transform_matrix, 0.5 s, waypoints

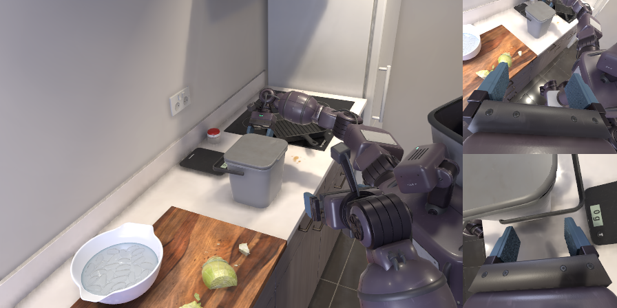R 303 -789 161, 47 52 -72, 69 -72 -7, 74. L 476 75 500, -13 -89 -43, -99 14 1, 94. Camera 833 623 981, -24 -83 -51, -95 31 -5
right matrix: 0.552 0.692 0.465 0.303 0.461 -0.718 0.521 -0.789 0.695 -0.073 -0.716 0.161; gripper: 0.074
left matrix: -0.050 -0.990 -0.132 0.476 -0.429 0.140 -0.892 0.075 0.902 0.012 -0.432 0.500; gripper: 0.094

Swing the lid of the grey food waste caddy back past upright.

right matrix: 0.494 0.771 0.402 0.338 0.523 -0.633 0.571 -0.772 0.694 -0.071 -0.716 0.161
